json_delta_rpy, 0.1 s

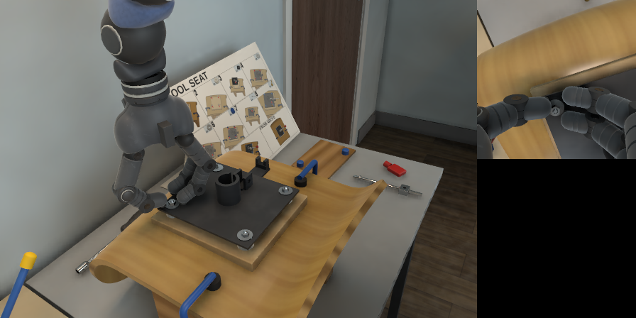R 581 -629 230, -2 0 -100, -96 -29 2, 11, tips 0 -17 158, 15 15 160, -15 16 160. Base. Camera 601 -107 625, -21 -81 -54, -95 29 -7

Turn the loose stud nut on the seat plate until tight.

{"arm": {"position": {"x": 0.3, "y": 1.0, "z": -0.1}, "rotation": {"roll": 0.2, "pitch": 0.2, "yaw": 11.0}}}
